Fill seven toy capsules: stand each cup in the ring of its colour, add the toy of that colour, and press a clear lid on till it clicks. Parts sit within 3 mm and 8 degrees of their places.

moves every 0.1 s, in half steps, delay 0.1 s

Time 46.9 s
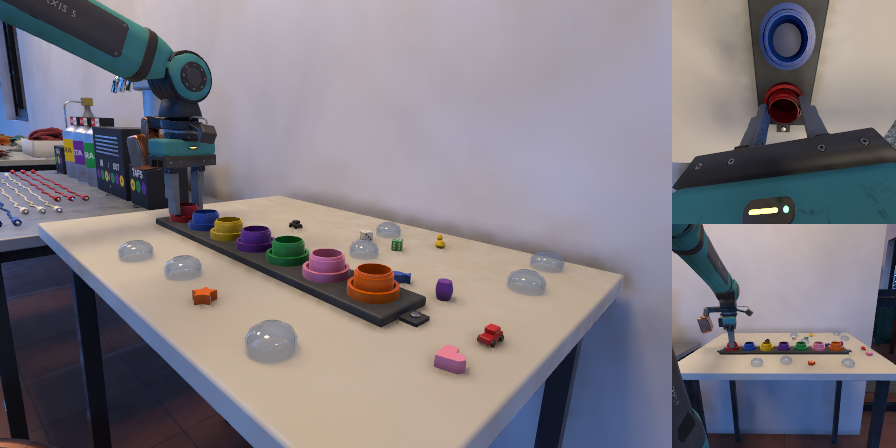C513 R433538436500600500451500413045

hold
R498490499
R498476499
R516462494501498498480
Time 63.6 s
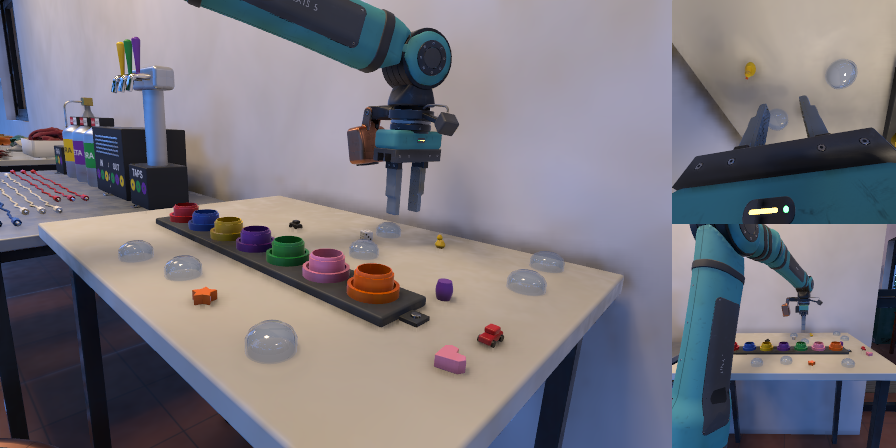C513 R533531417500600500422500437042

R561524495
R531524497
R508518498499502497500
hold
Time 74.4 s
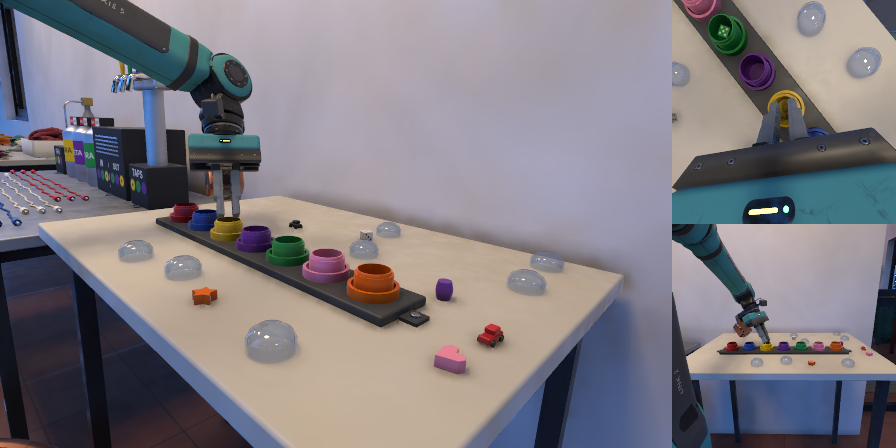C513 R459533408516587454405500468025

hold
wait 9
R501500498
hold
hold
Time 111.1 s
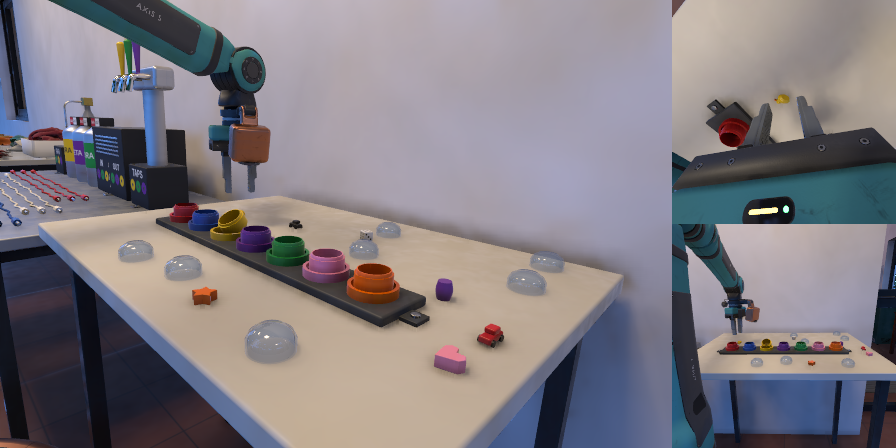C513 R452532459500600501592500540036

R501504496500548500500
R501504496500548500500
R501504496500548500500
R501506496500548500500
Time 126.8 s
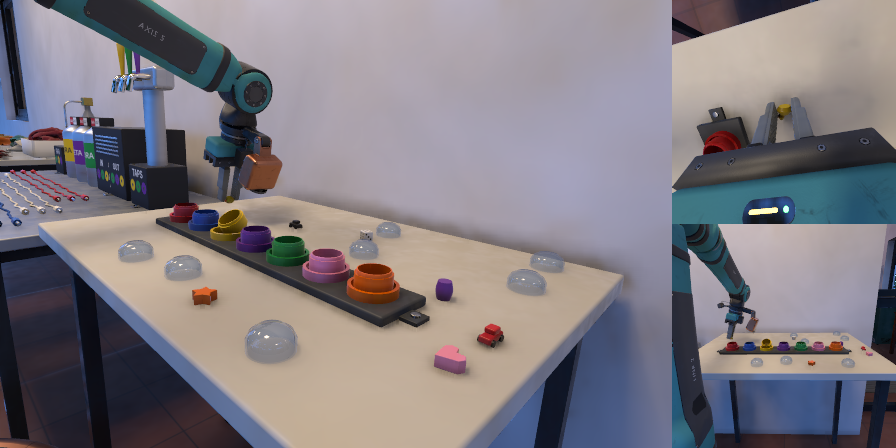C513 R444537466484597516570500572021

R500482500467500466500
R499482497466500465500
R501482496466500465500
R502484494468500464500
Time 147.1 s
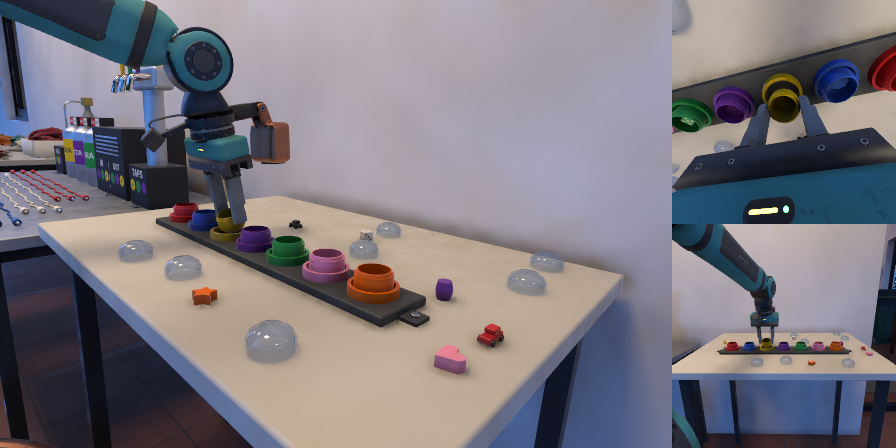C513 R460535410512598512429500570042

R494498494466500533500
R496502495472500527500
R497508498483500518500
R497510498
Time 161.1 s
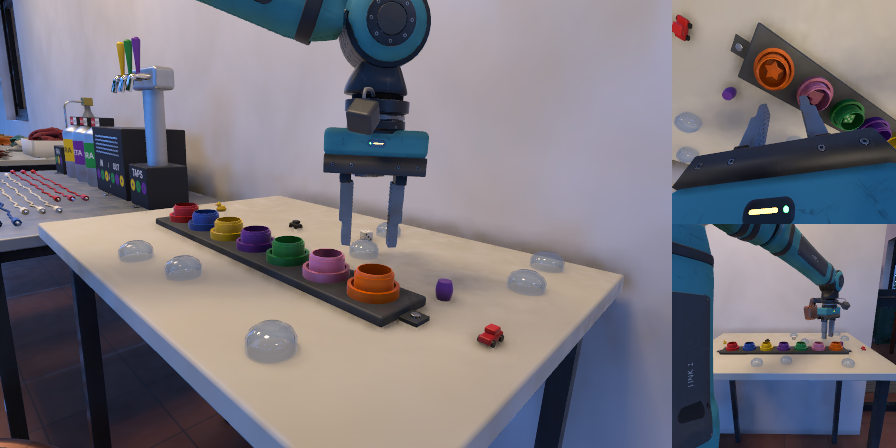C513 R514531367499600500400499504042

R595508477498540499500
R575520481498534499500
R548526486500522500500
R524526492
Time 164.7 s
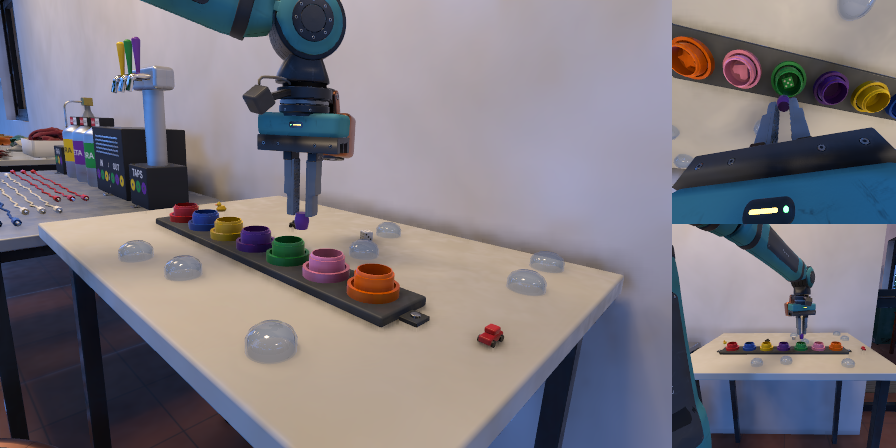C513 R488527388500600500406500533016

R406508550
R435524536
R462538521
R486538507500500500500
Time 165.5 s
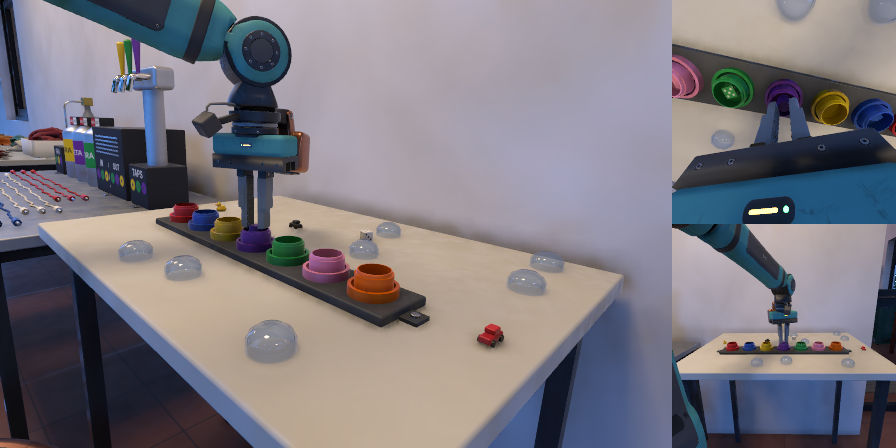C513 R473534396500600500406500533016

R498498499500500500526
hold
hold
hold
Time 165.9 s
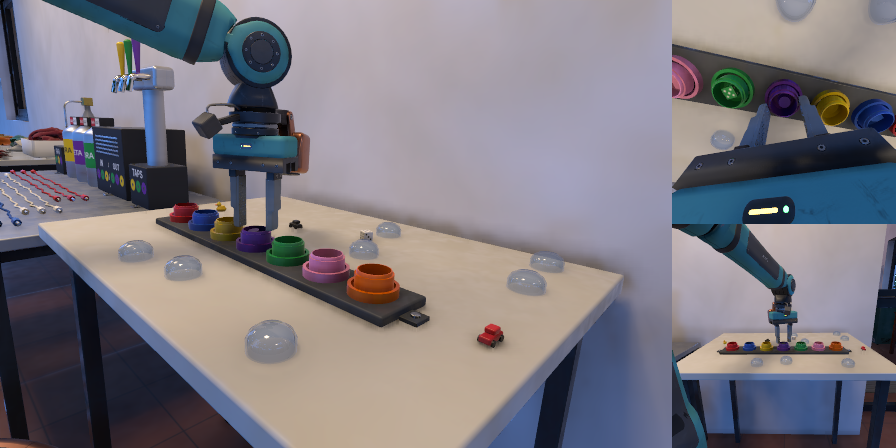C513 R473534396500600500406500533042

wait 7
R497494498
R495494497501500498460
R495494497501500498460
R497496498500500500460
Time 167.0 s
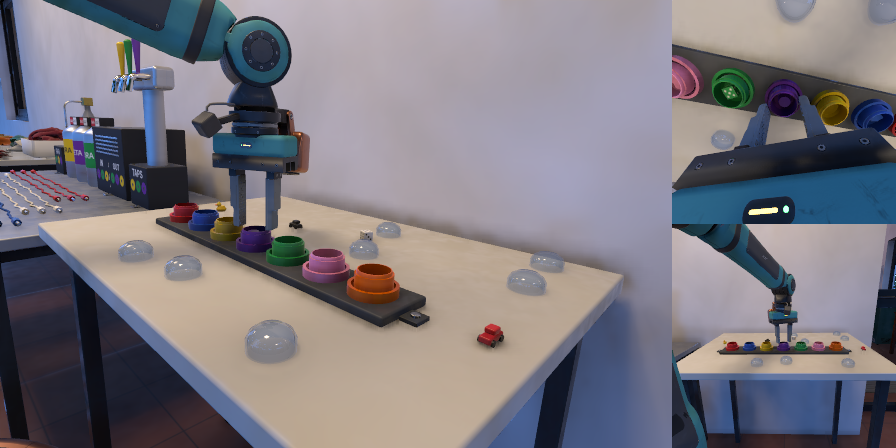C513 R472534396500600500406500533040

hold
hold
hold
R497500501
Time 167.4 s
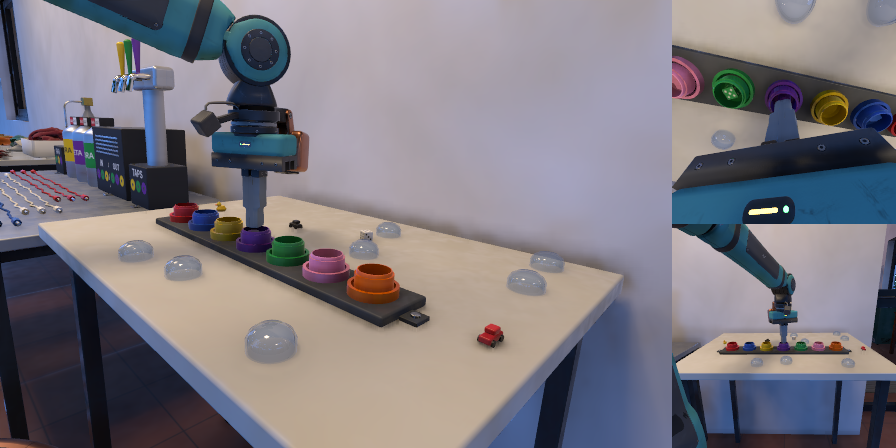C513 R472534396500600500406500533000

R497504501
R498508499
R498510499
R498508499
hold
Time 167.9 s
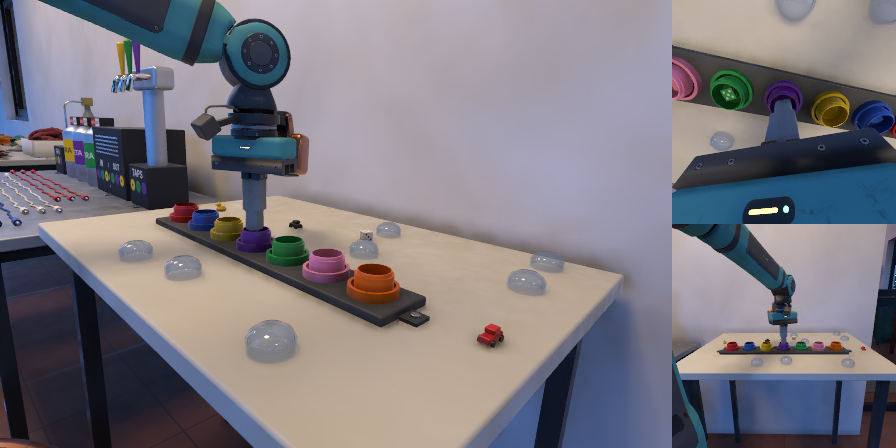C513 R472535396500600500406500533000

hold
R500500500
R502500501
R503500502
R503500502
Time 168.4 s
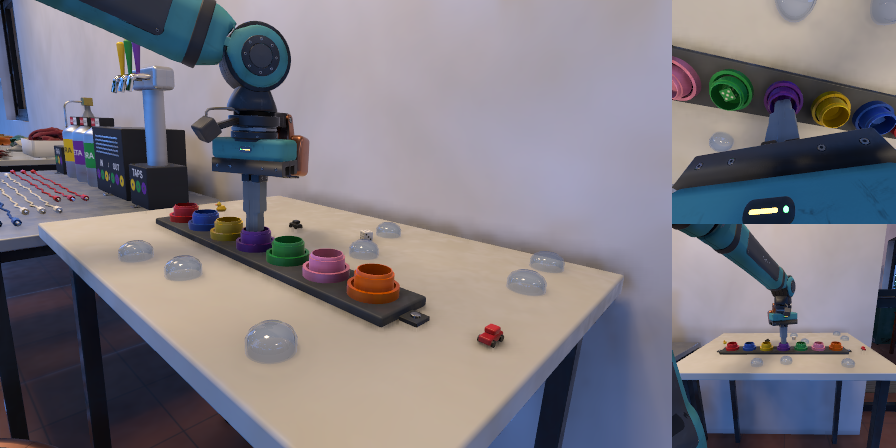C513 R472536396500600500406500533000

hold
hold
R500496500
R500492500
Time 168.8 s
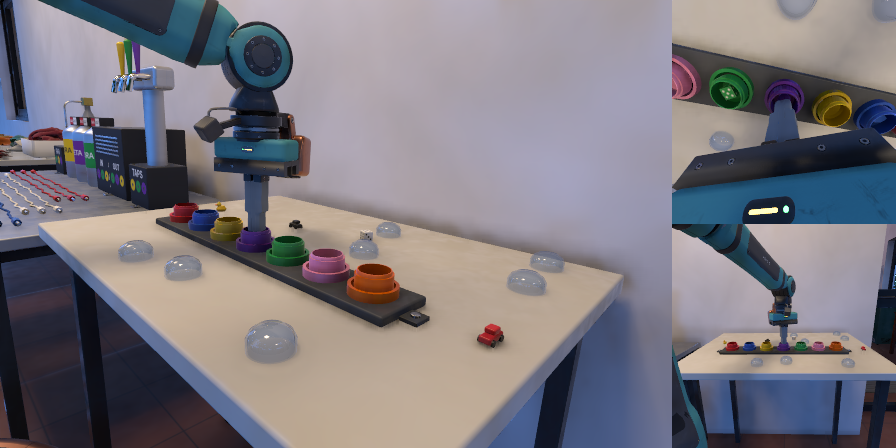C513 R473536397500600500406500533000

R498490499
R498488499
R497488501
R497488501
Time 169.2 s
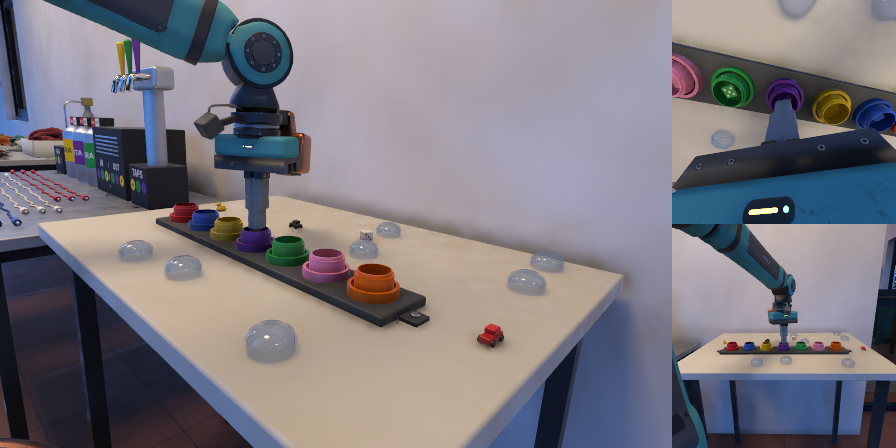C513 R473534397500600500406500533000

hold
R497494498501500498540
R495498497500500500540
R495498497500500500538
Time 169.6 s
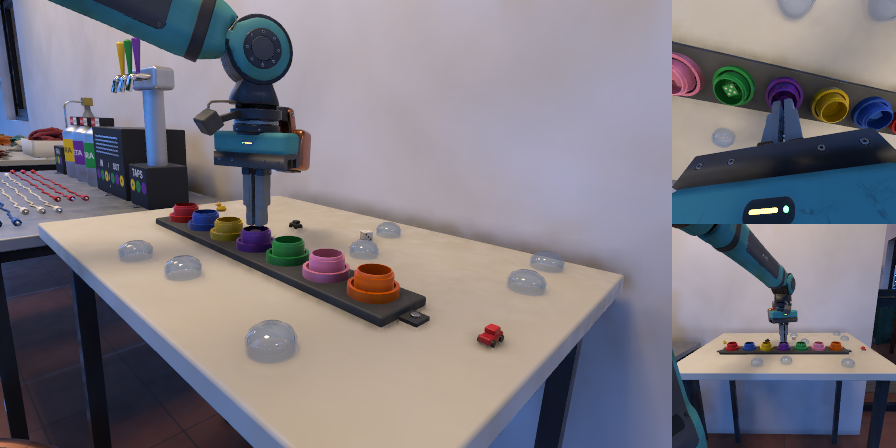C513 R473533397500600500406500533025

hold
hold
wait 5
R504486493500502500500
R514476483497504501500
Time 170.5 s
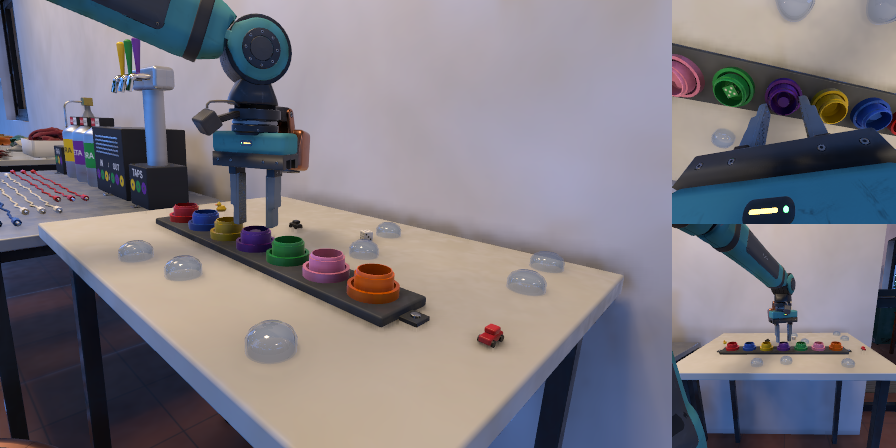C513 R473533396500600500406500533042

R540474462491510503500
R565480438485514504500
R588490419480518508500
R597494409480520508500
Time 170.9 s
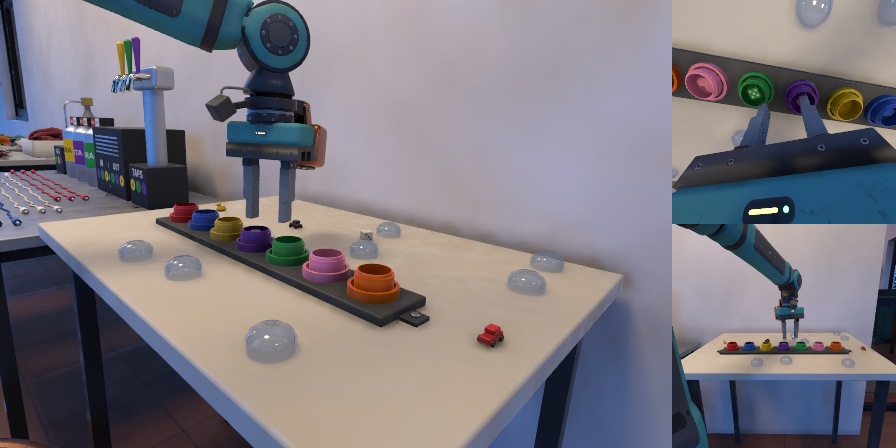C513 R482530388497600493408500540042

R599498405479520510500
R599498405479520510500
R599498405479520510500
R599498405481520511500
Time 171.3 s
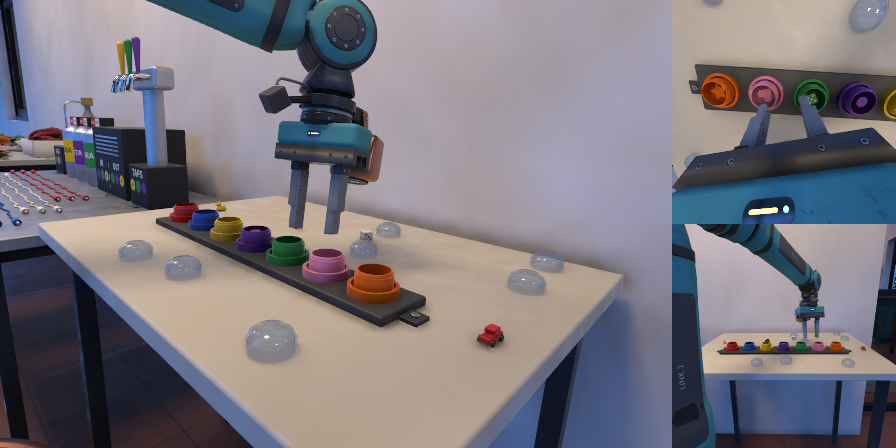C513 R497530375490598484413499549042

R599498405481520511500
R599498405481520511500
R598498407481520511500
R598498407479520513500
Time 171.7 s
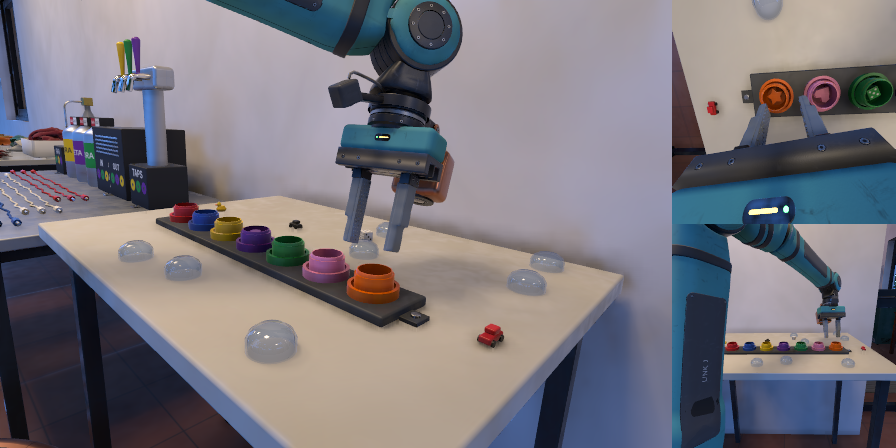C513 R516530357480595475420499560042

R598498407481520514500
R596500410483518515500
R585508420484516513500
R569518433486514510500
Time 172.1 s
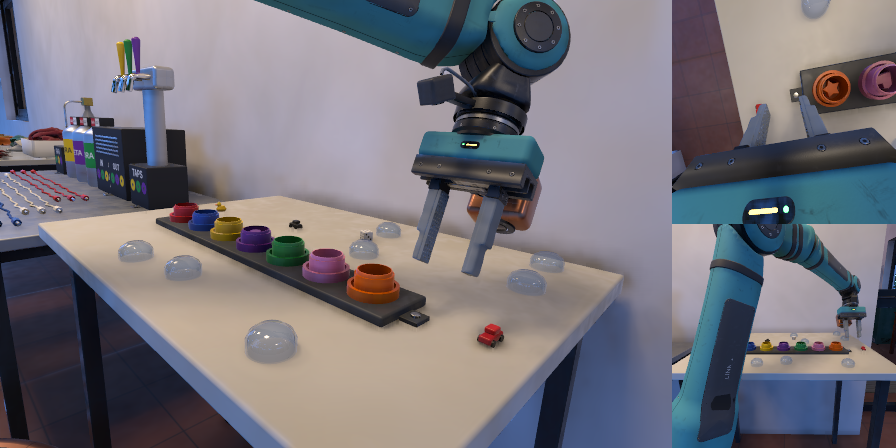C513 R530530344470590469426499568042

R543526457491510506500
R520526477
R504516491
hold
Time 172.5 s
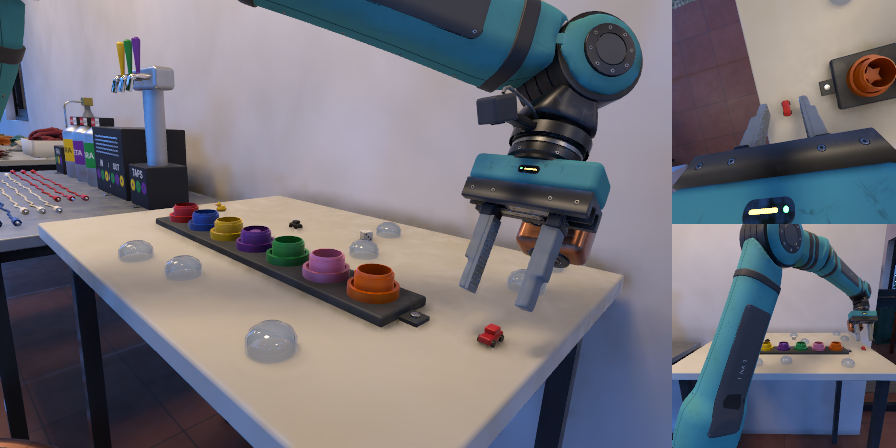C513 R538535337465588467430500572042

R498500499
hold
hold
R497510501500500500487
R497520501
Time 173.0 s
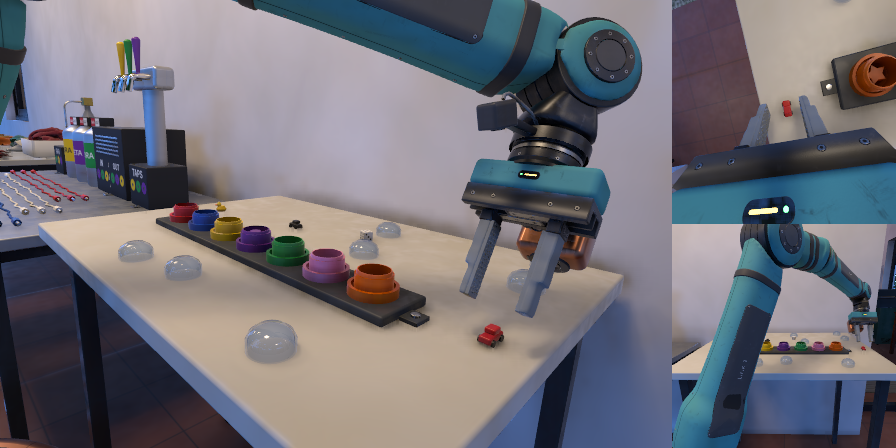C513 R538535337465588467430500572040

R497528501500502500500
R497526501
R497516501
R498506499500500500480
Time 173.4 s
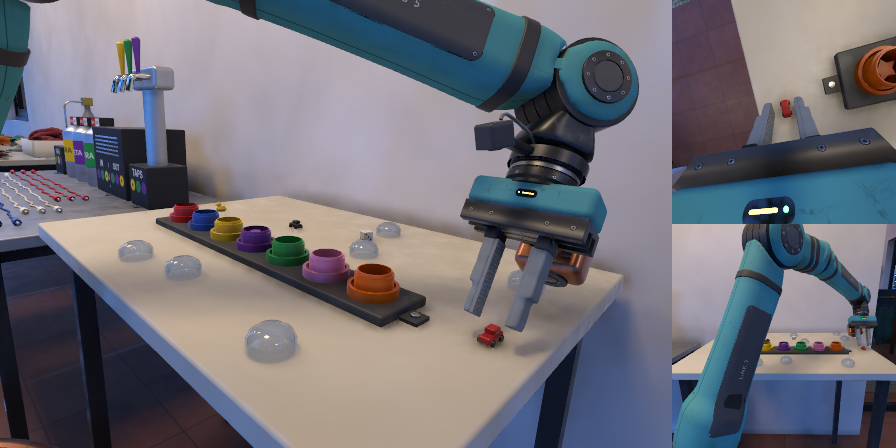C513 R538540337465588467431500572029

R498500499
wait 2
R497496501500500500497
R497482501
R492464504
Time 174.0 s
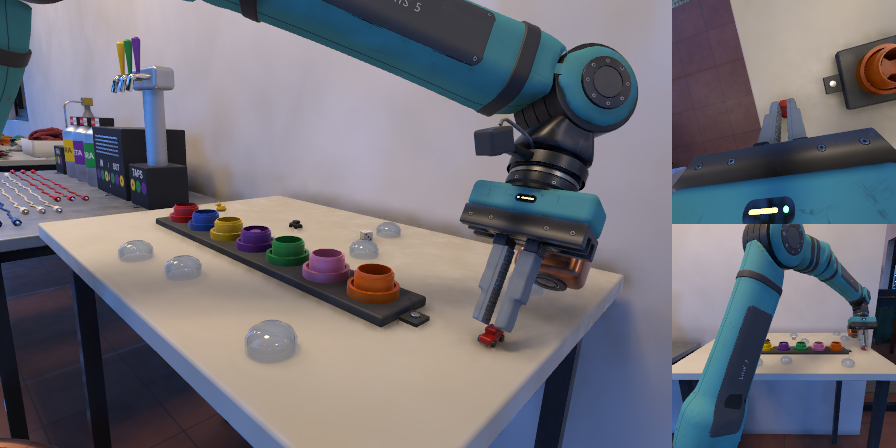C513 R538540337465587467431500572010

R475436519
R453422538
R429432563
R410458581
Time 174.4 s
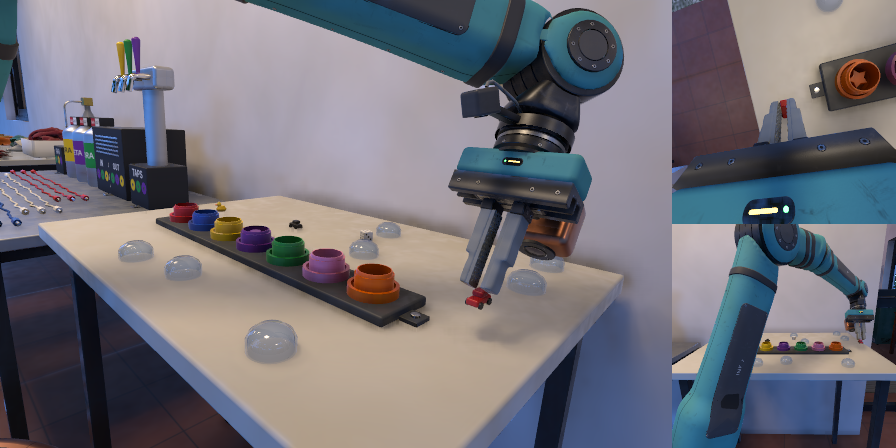C513 R532529342465588467431500572010

R397480593
R393492595
R392496596
R392498596
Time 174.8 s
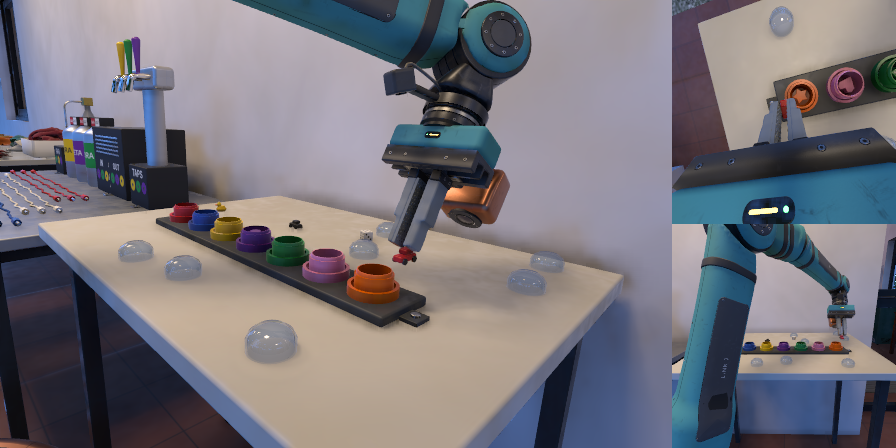C513 R517527356465587466431500572010

R391498598
R391496598
R392496596
R392498596
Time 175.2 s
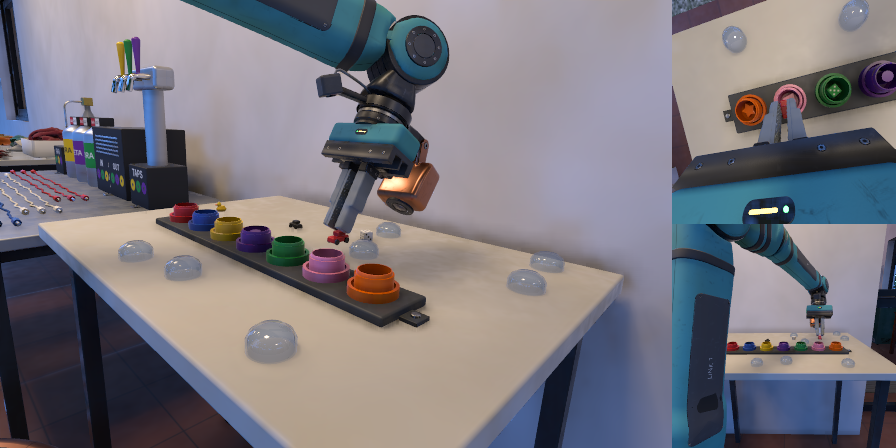C513 R497527374465587466431500572010

R392498596
R391498598
R391498598
R391498598
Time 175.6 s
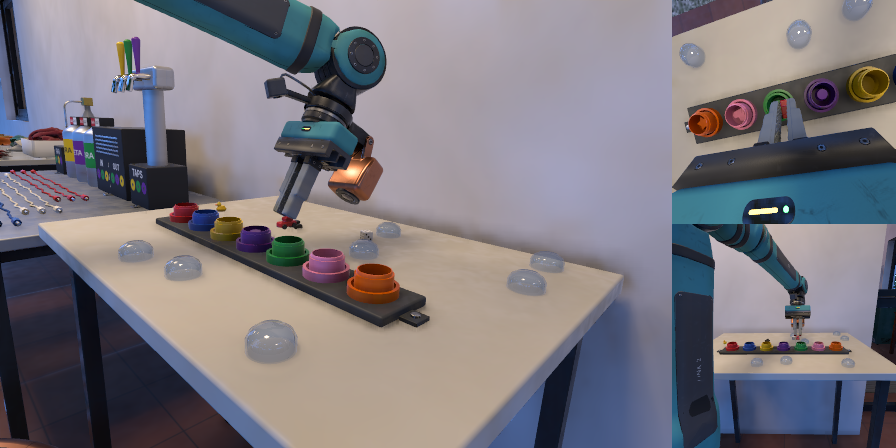C513 R480527391465587466431500572010

R392498596
R391498598
R394496598
R391498598
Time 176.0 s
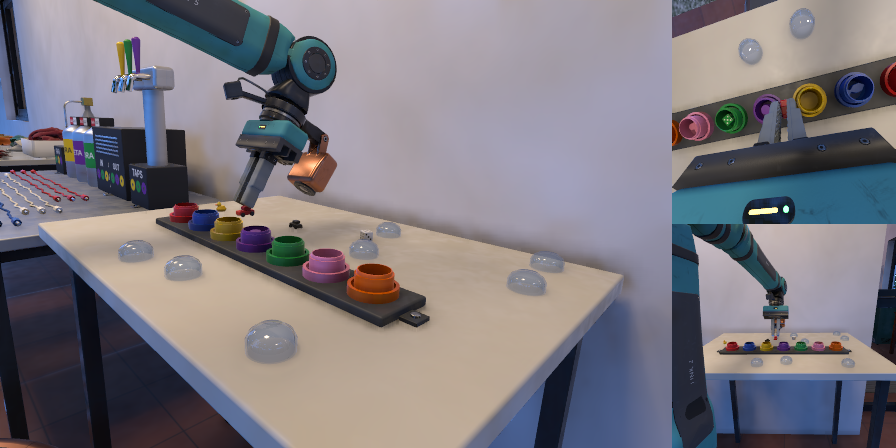C513 R462527407465587466431500572010

R393498599
R391498598
R397498593
R406500586
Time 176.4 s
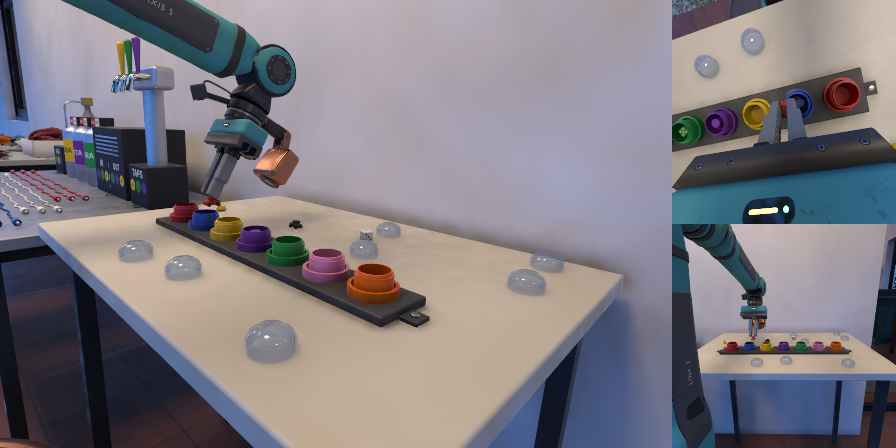C513 R446527421465587466431500572010

R417504577
R431512564
R454526544
R476536522
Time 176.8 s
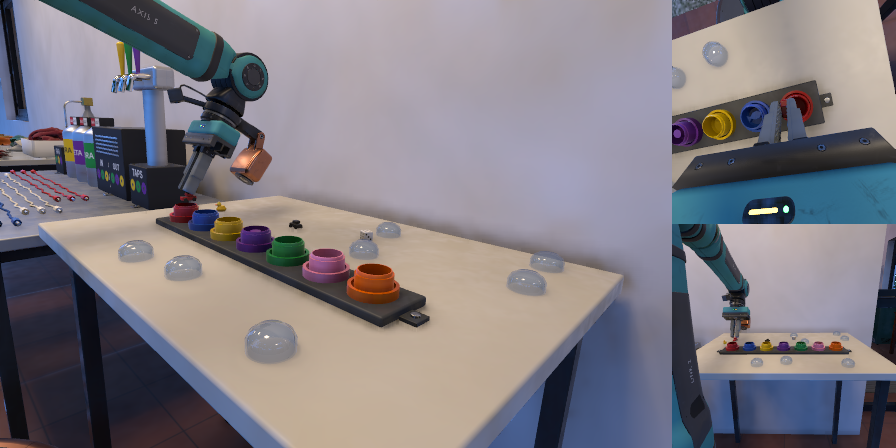C513 R432529434465587466431500572010

R492536509
R497526501
R498514499
hold
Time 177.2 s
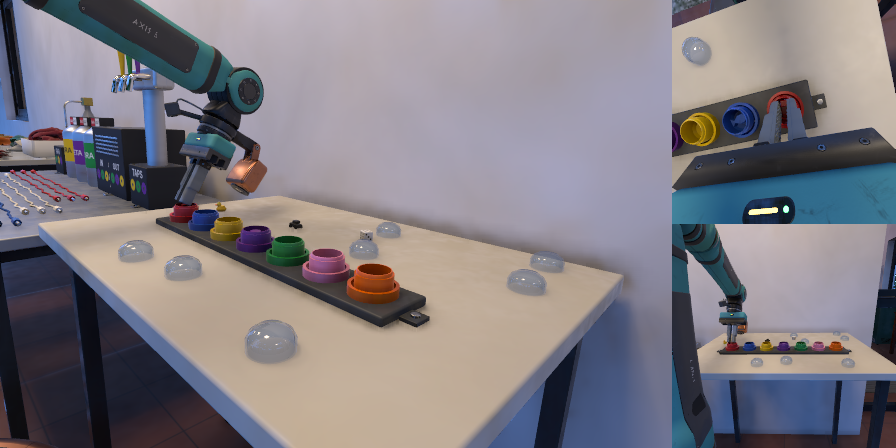C513 R431534435465587467431500572010

hold
R500498500500500500504
hold
R500496500
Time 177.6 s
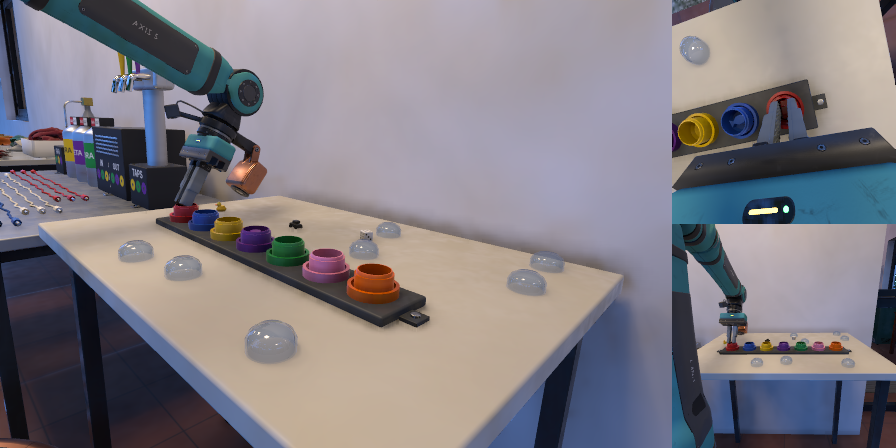C513 R431535435465587467431500572014

R498490499
R498484499
hold
R498490499501500498528
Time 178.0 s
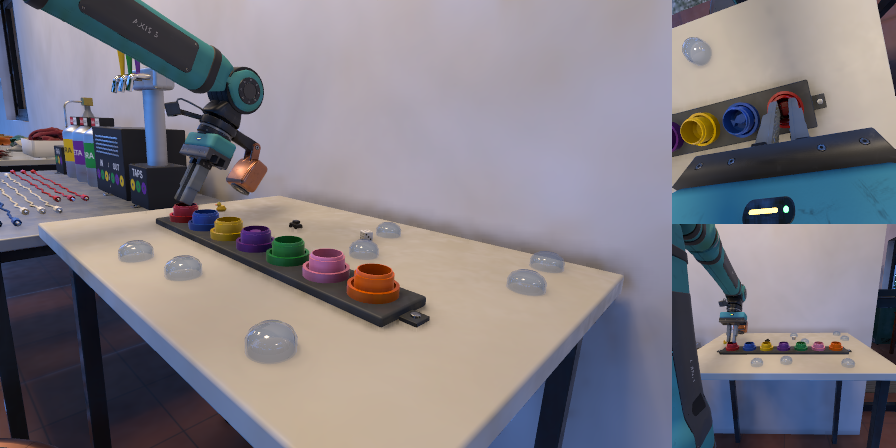C513 R431533435465587467431500572014

hold
hold
hold
hold
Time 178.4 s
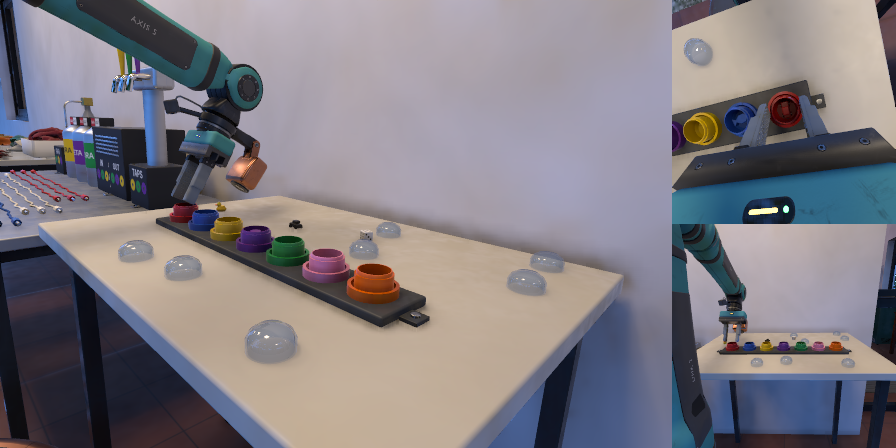C513 R431533435465588467431500572042

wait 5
R501488506502502497500
R503478517506504494500
R511474545513506484500
R517480576520508477500
R522488601526510469500
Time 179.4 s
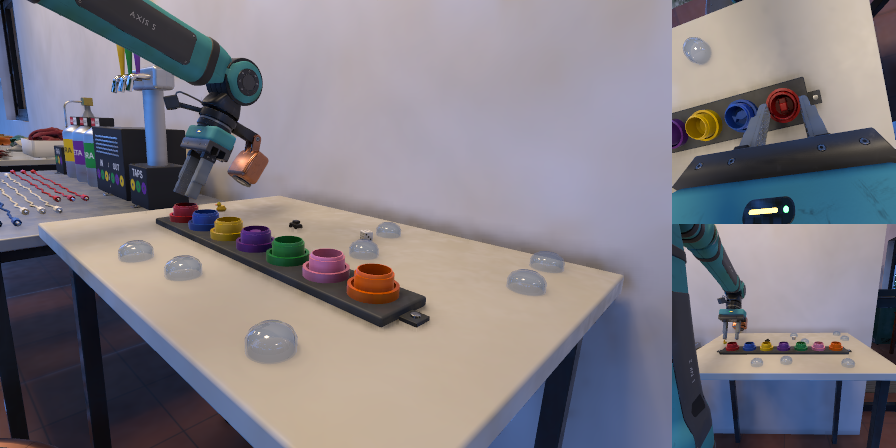C513 R432530440469591471433500574042

R525494613528510468500
R526498616529510467500
R526504616529510467500
R523516599527510467500
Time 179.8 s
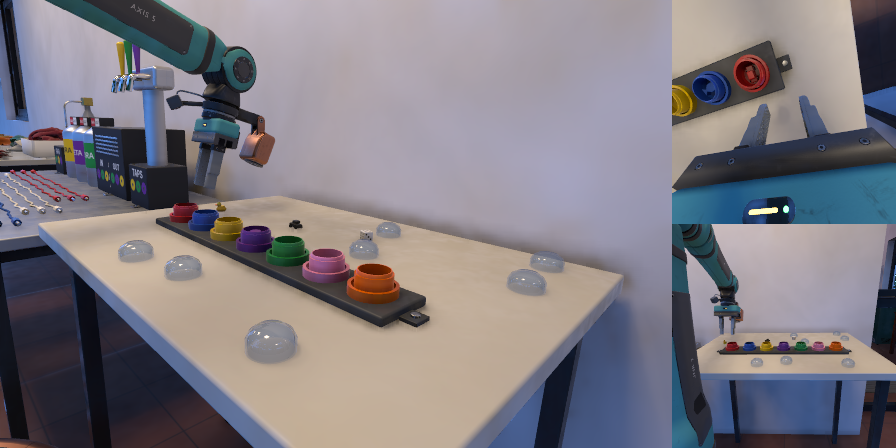C513 R436529456483597485436501577042

R518530577523510472500
R509536547515506481500
R504534522509504489500
R500522507
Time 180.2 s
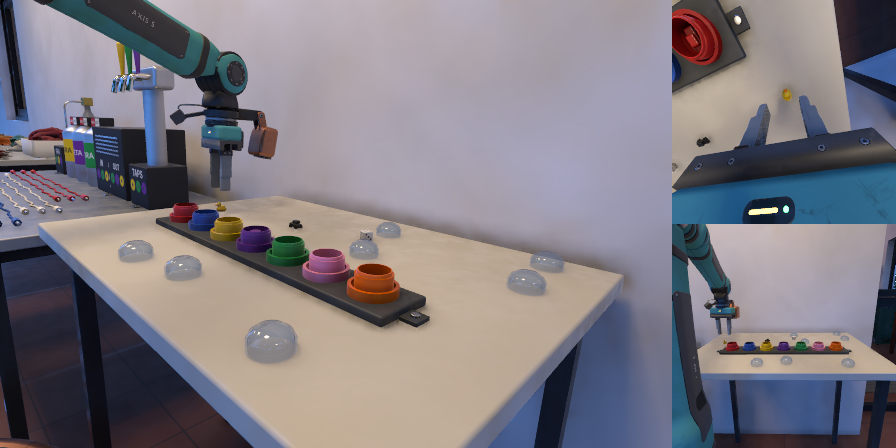C513 R440534471499600499441500580042

hold
hold
hold
hold
hold
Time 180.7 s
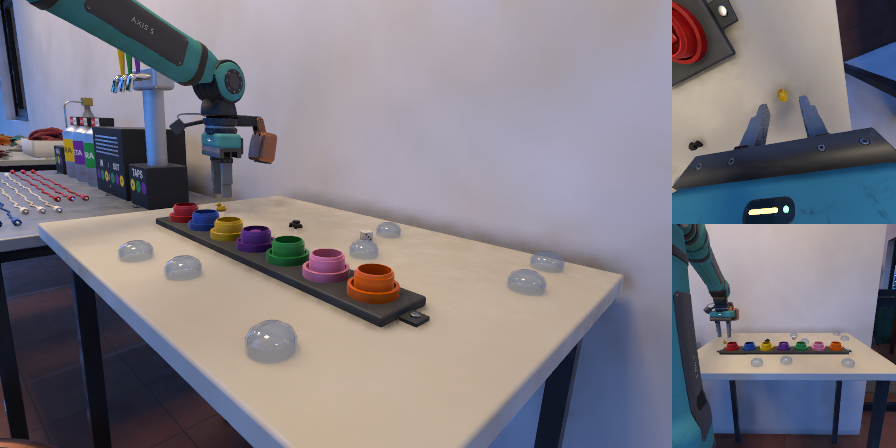C513 R440536471500600500441500581042

hold
R499498497
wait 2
R499498497502500497485
R499500497506500492500
R499502497512500482500
R499504497519498474500
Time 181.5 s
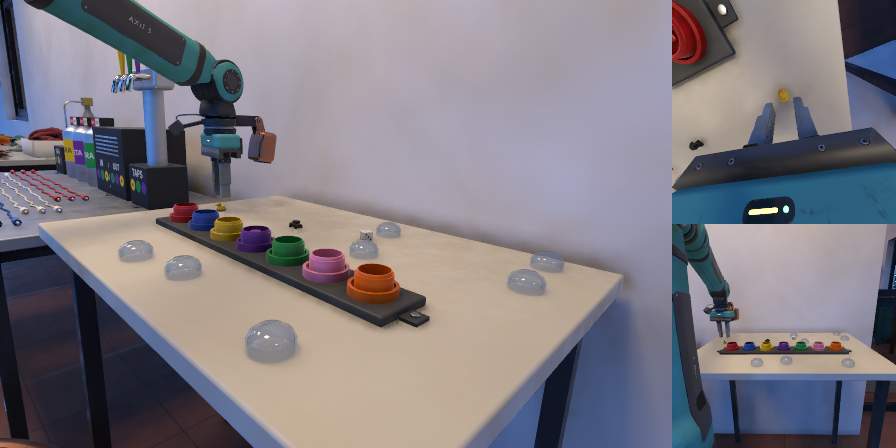C513 R440536471503600502441500581027

R499504497523498470500
R499504497525498466500
R498506499526500465500
R498506499526500465500
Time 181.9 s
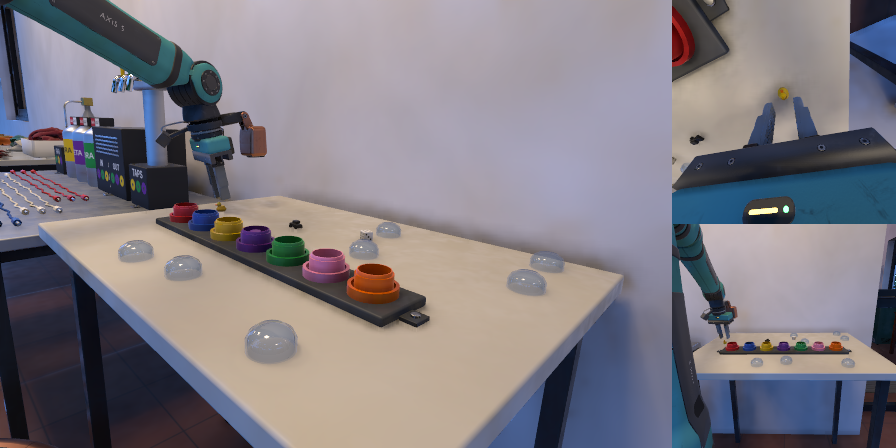C513 R440538471522596516441500580027

R498504499523500470500
R498504499519498474500
R498508499514498483500
R498508499509500489500
